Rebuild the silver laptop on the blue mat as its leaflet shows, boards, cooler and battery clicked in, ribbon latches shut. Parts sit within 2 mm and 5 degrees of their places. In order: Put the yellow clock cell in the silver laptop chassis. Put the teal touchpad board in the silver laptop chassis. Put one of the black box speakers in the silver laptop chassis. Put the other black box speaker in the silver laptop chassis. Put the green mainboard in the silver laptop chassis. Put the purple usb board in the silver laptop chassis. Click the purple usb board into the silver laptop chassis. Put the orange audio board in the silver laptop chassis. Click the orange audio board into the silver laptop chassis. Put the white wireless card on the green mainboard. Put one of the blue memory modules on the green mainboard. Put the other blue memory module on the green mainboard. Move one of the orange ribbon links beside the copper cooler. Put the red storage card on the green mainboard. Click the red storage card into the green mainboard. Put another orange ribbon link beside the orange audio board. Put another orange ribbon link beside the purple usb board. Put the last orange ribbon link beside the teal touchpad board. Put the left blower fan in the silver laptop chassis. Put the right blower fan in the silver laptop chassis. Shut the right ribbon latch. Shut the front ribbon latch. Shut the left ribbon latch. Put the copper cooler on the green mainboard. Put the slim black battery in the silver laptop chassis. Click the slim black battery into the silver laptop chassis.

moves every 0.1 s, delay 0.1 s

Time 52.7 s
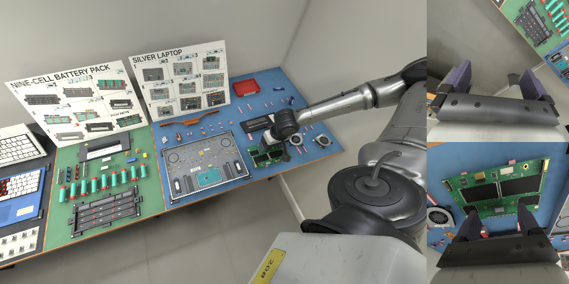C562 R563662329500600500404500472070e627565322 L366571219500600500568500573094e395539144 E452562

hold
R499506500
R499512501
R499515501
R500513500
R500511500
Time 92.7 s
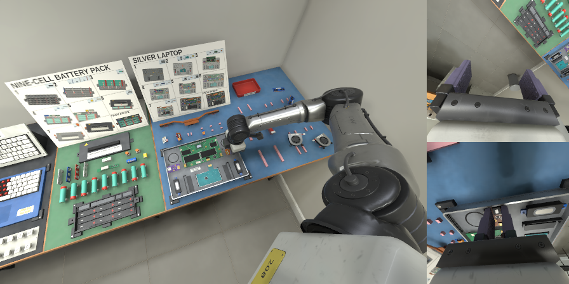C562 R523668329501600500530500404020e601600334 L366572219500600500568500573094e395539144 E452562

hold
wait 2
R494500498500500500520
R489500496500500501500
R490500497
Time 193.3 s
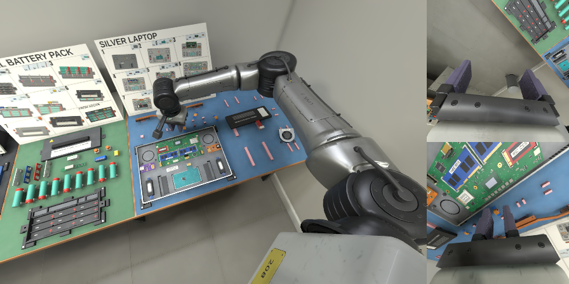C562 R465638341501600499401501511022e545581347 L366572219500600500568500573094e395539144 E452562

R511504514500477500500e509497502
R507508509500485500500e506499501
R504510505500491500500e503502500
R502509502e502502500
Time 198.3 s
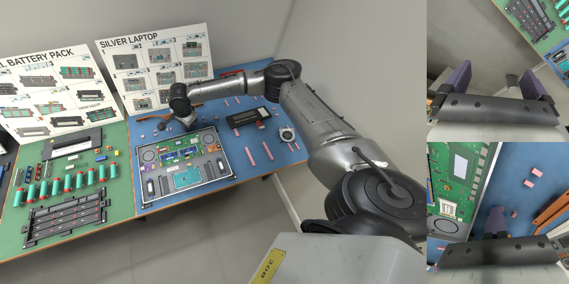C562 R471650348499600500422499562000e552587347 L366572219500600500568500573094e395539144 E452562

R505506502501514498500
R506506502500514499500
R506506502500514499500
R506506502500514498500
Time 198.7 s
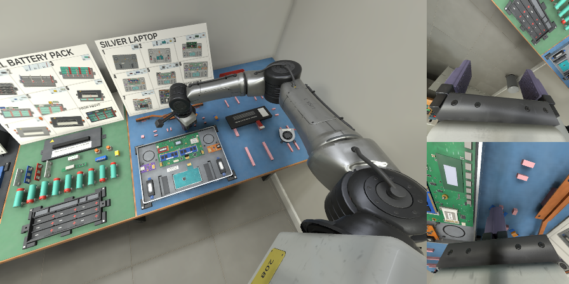C562 R471650348499600500435499576000e552587347 L366572219500600500568500573094e396539144 E452562

R505506502501514498500
R505506502500514499500
R505506502500514499500e501501500
R505506502500514498500e500500500
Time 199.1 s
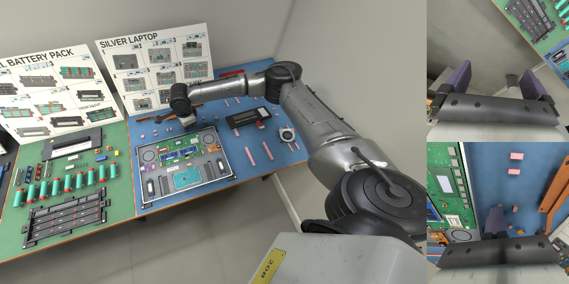C562 R472650348499600500451499587000e553588347 L366572219500600500568500573094e395539144 E452562

R505506501501514498500
R505506501501514499500
R505506501500514499500
R505506502500514499500
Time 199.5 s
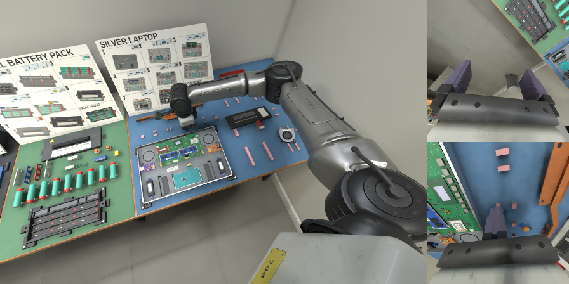C562 R472650348499600500468499595000e553588347 L366572219500600500568500573094e395539144 E452562

R505505501500514498500
R504505500500514499500
R504505499500513499500
R503505499500509499500
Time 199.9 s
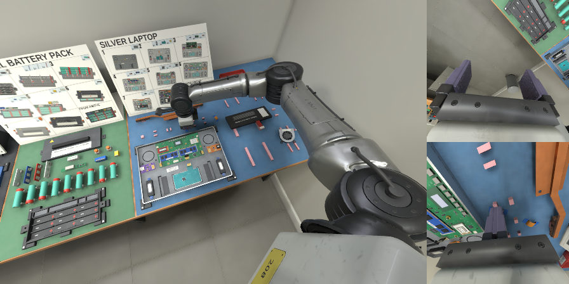C562 R473650349499600500486500599000e554588347 L366572219500600500568500573094e395539143 E452562

hold
hold
R503495499
R502485499500499499500
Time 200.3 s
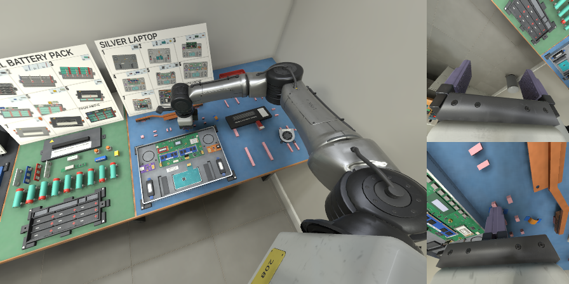C562 R473650349499600501494499600000e554589347 L366572219500600500568500573094e395539143 E452562

R499476500500494500500
R496477500500489500522e498485503
R496489500500490500500e497490502
R498502499500493500500e497499500
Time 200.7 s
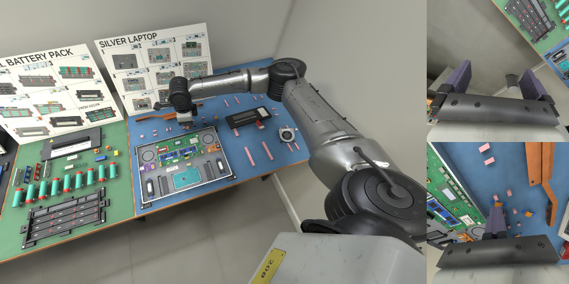C562 R473643348500600501486499599000e554585348 L366572219500600500568500573094e395539144 E452562

R500506499
R500503500
hold
hold
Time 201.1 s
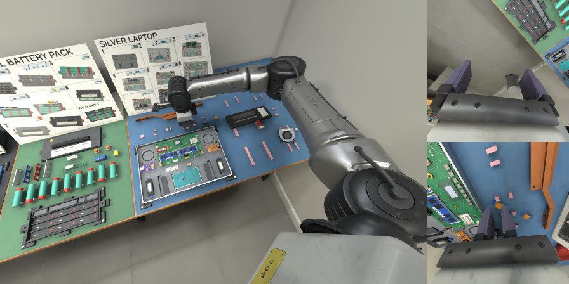C562 R472643348500600500480499598022e553584348 L366571219500600500568500573094e395539144 E452562

hold
hold
hold
R500500500500493500478
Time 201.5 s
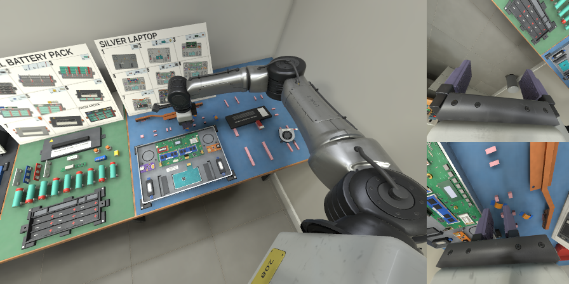C562 R472643348500600500480499598022e553584348 L366571219500600500568500573094e395539144 E452562

R500500500500485500500
R500500500500476500500
R500500500500470500500
R500500501500464500500
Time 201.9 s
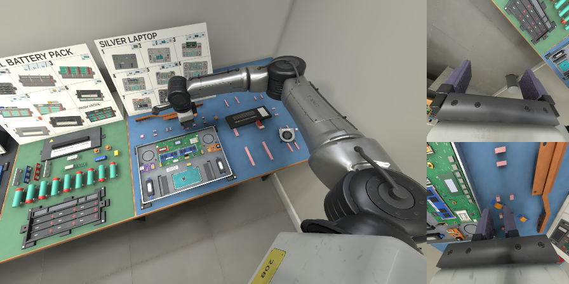C562 R472643348500600500462500593018e553584348 L366572219500600500568500573094e395539144 E452562

R500500501500461500500
R500500501500462500500
R500500500500466500500e499494501
R500501500500471500500
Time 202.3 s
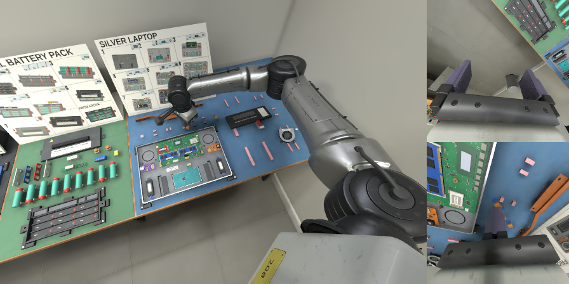C562 R472643349500600500421500561000e553584348 L366572219500600500568500573094e395539144 E452562

R500501501500477500500
R500506500500484500500
R500510500500490500500
R500508500
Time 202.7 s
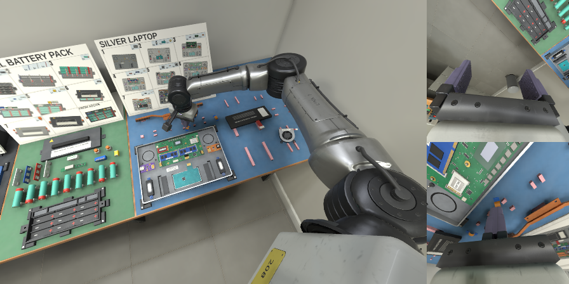C562 R472644349500600500405500531000e553583348 L366572219500600500568500573094e395539144 E452562

R500503500500499500500
hold
hold
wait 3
R500504501
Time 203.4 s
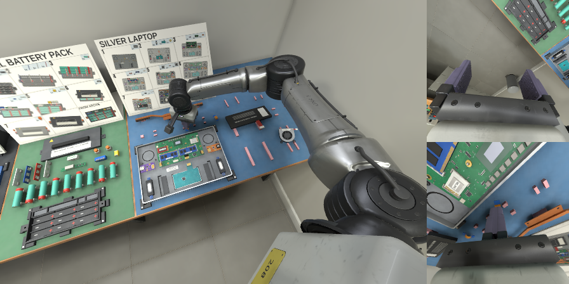C562 R472646349500600500404500527000e553584348 L366571219500600500568500573094e395539144 E452562

R500508501
R500510500
R500508500
R500506500
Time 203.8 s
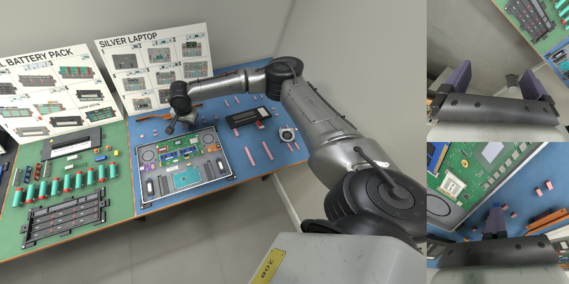C562 R472649349500600500404500527000e552585348 L366571219500600500568500573094e395539144 E452562

R500505500
R500504500
R500505500500499500500
R501505501500495500500
R502505501500490500500
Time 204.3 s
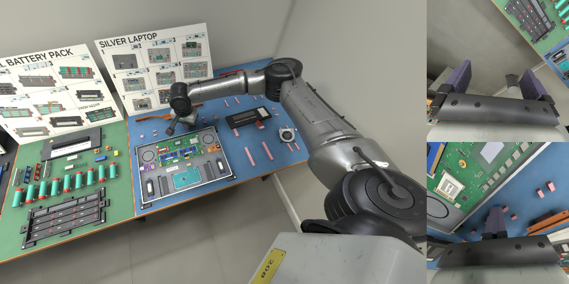C562 R472650349500600500404500526000e552586347 L366572219500600500568500573094e395539144 E452562

R502505502500488500500
R503505503500487499500
R503505504500487499500
R503505504500487500500
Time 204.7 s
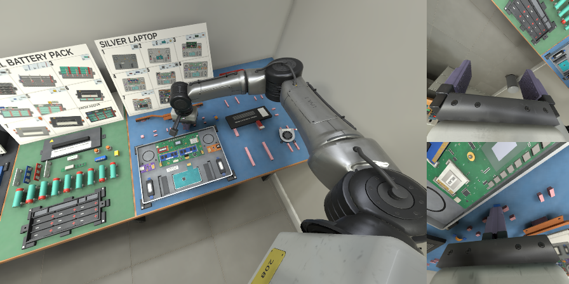C562 R472650350500600500401500511000e552586347 L366572219500600500568500573094e395539144 E452562

R502505505501488500500
R502505506501490500500
R501505506500494499500
R500505506
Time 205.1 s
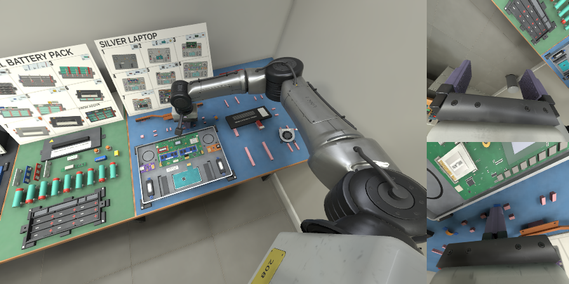C562 R473650351499600500400499495000e552585347 L366572219500600500568500573094e395539144 E452562

R500505506
R500505506
R499505506
R499505506
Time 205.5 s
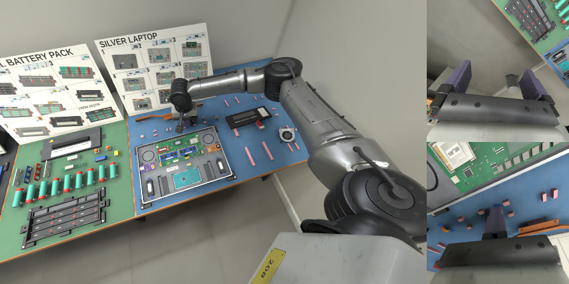C562 R472650354500600499400500493000e552585347 L366572219500600500568500573094e395539144 E452562

R499505506
R499505505
R499505506
R499505506
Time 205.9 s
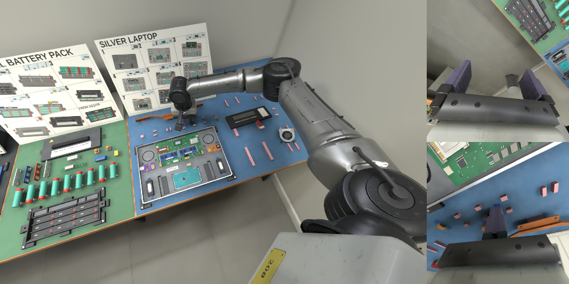C562 R471650356500600499400500493000e551585347 L366572219500600500568500573094e395539144 E452562

R499505506
R499505505
R499505505501503500500
R499505505501507500500
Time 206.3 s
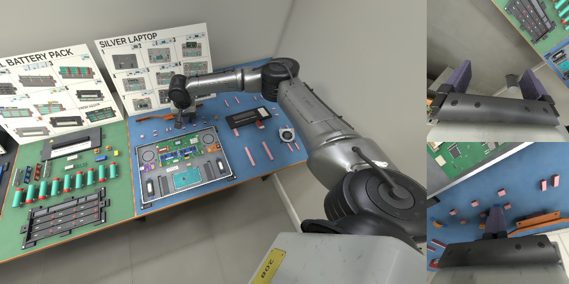C562 R471650358500600499400500493000e549586347 L366572219500600500568500573094e395539144 E452562

R500505505500510500500
R500505505500511500500
R500505505500509500500e497499500
R500505505
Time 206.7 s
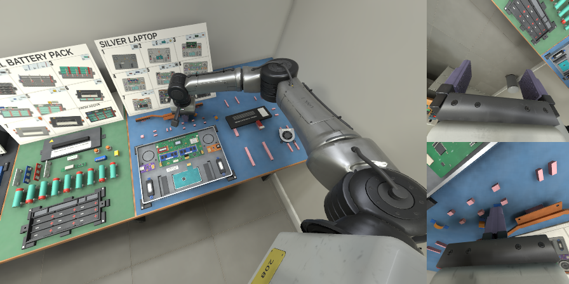C562 R470650360500600500400500504000e549586347 L366571219500600500568500573094e395539144 E452562

hold
hold
hold
R501494500
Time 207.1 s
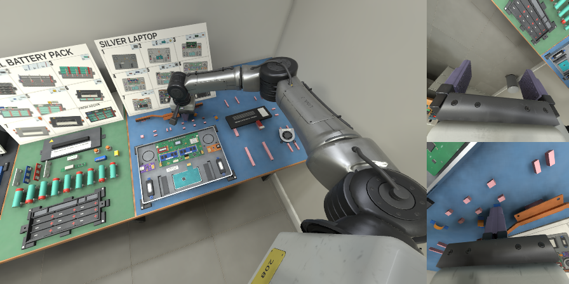C562 R470650362499600500400499508000e548585347 L366571219500600500568500573094e395539144 E452562

R502483500
R501479500500501500500
R501485500500501500522
R500493500500501500500
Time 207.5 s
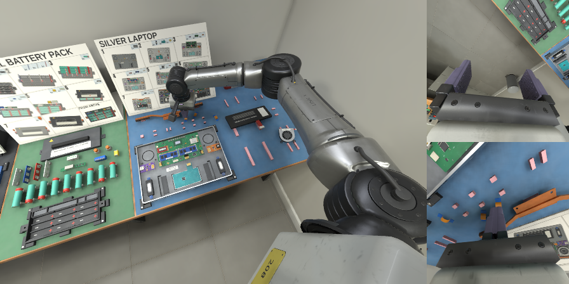C562 R470644362500600500400500509000e549583348 L366571219500600500568500573094e395539144 E452562

hold
R500500500
hold
hold
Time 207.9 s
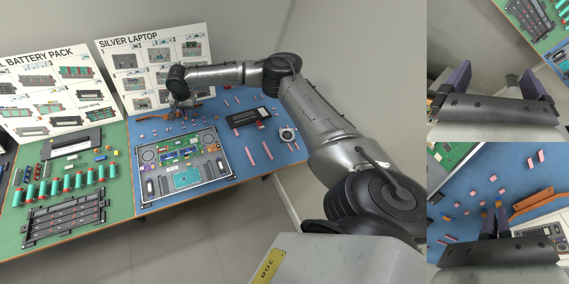C562 R470643362500600500400500510011e550582348 L366571219500600500568500573094e395539144 E452562

hold
hold
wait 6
R499507501500504500496
R499513502500507499500
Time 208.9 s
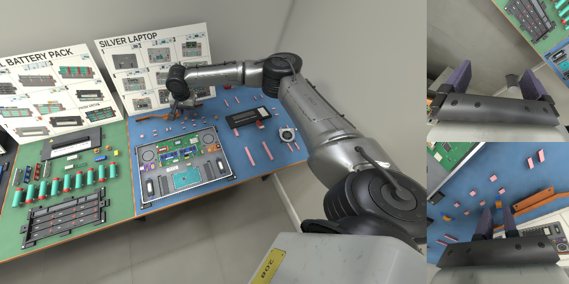C562 R470643362500600500400500510022e550582348 L366571219500600500568500573094e395539144 E452562

R499516502
R499514501500502500500
R500511500
R500508500
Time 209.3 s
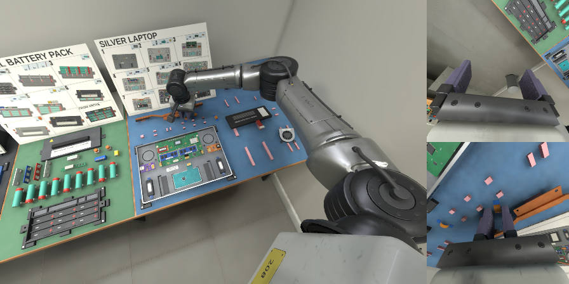C562 R470649363500600500401500516018e548585347 L366571219500600500568500573094e395539144 E452562

R500505500
R500503500
R500502500
R500501500
